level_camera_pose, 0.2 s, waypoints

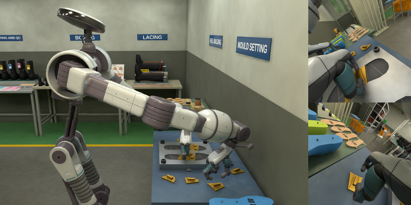R 296 682 1110, -1 100 0, -95 -1 -30, 28, tips 24 25 135, 24 91 136, 9 54 93. L 167 692 1351, -2 100 -4, 6 4 100, 17, tips 25 -32 133, 26 -83 135, 9 -56 79. Base. Camera 1547, 0 26 97, 100 1 0
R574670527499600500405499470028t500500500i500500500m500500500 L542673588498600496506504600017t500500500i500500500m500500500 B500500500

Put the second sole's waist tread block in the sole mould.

R574670527499600500405499470026t500501499i500499499 L542673588500600498506502600001t502484494i503517492m500501501
